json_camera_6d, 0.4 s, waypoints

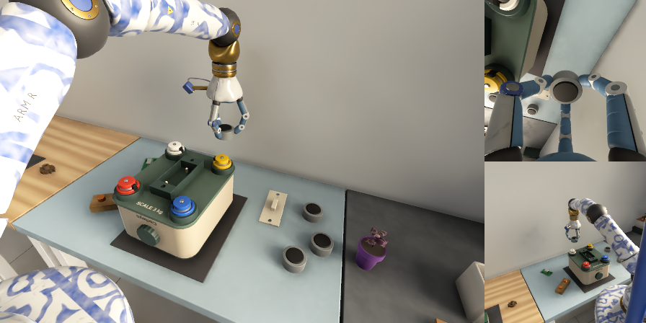R -49 -90 686, -4 82 57, 46 -49 74, 46, tips 0 -30 146, 27 16 146, -27 16 145. Base. Camera 495, 5 -82 -57
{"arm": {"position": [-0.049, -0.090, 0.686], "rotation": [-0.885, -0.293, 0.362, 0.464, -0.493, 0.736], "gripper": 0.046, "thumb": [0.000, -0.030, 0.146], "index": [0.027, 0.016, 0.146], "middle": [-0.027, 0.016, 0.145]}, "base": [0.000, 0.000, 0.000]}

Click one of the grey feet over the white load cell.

{"arm": {"position": [-0.141, -0.090, 0.615], "rotation": [-0.901, -0.275, 0.336, 0.432, -0.496, 0.753], "gripper": 0.031, "thumb": [0.000, -0.007, 0.136], "index": [-0.001, -0.001, 0.131], "middle": [0.001, -0.001, 0.131]}, "base": [0.000, 0.000, 0.000]}
